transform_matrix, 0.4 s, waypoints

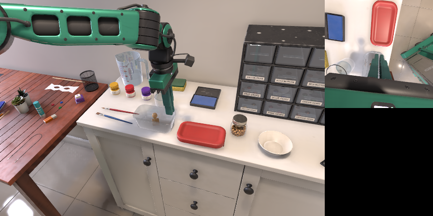R 498 -660 108, -1 -5 -100, -71 71 -3, 5. Camera -72 -437 613, 74 -25 -63, -39 -91 -9
matrix: -0.706 -0.708 -0.010 0.498 -0.707 0.705 -0.051 -0.660 0.043 -0.029 -0.999 0.108; gripper: 0.005

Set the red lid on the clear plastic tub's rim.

matrix: -0.678 -0.735 -0.005 0.434 -0.735 0.678 -0.011 -0.727 0.012 -0.004 -1.000 0.081; gripper: 0.085
